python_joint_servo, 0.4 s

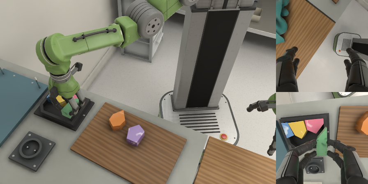R joints 56 11 48 45 45 -126 -71, 367 -625 84, 3 -3 -100, 51 86 -1, 23, tips 18 -20 146, 18 19 146, -18 20 147, -18 -22 147. L joints -22 15 26 79 122 156 145, 513 -17 127, 1 -16 -99, -99 -10 1, 126, tips 18 74 147, 18 -74 147, -18 -74 147, -18 74 147. Torso joints 795. Base. Camera 919 -422 852, -62 3 -79, 6 100 0
right.servo_j([0.984, 0.194, 0.831, 0.788, 0.785, -2.204, -1.237])
right.gripper.move(0.023)
right.move_thumb(0.018, -0.020, 0.146)
right.move_index(0.018, 0.019, 0.146)
right.move_middle(-0.018, 0.020, 0.147)
right.move_ring(-0.018, -0.022, 0.147)
left.servo_j([-0.381, 0.255, 0.456, 1.384, 2.136, 2.723, 2.532])
left.gripper.move(0.126)
left.move_thumb(0.018, 0.074, 0.147)
left.move_index(0.018, -0.074, 0.147)
left.move_middle(-0.018, -0.074, 0.147)
left.move_ring(-0.018, 0.074, 0.147)
torso.move(0.795)
base.move(0.000, 0.000, 0.000)

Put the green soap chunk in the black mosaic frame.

right.servo_j([0.993, 0.253, 0.791, 0.727, 0.788, -2.212, -1.247])
right.gripper.move(0.009)
right.move_thumb(0.018, -0.007, 0.142)
right.move_index(0.018, 0.002, 0.140)
right.move_middle(-0.018, 0.001, 0.140)
right.move_ring(-0.018, -0.003, 0.140)
left.servo_j([-0.381, 0.254, 0.457, 1.384, 2.134, 2.724, 2.530])
